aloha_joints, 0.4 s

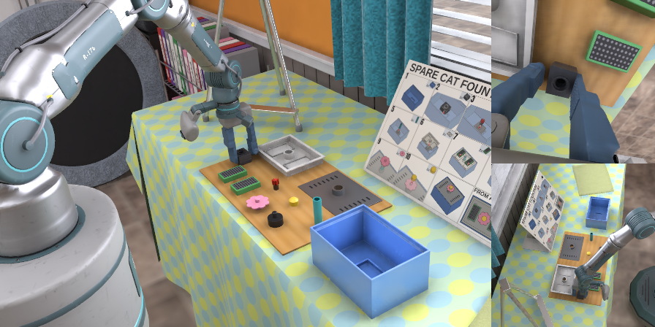R joints -32 65 76 0 39 -56, 585 345 26, -1 0 -100, -100 4 1, 46. Torso joints 247. Camera 42 -838 726, 38 79 -49, 86 -49 -13
[-0.555, 1.143, 1.321, 0.004, 0.678, -0.981, 0.51, 0.247]

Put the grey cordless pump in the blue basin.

[-0.556, 1.145, 1.318, 0.005, 0.681, -0.983, 0.00, 0.247]
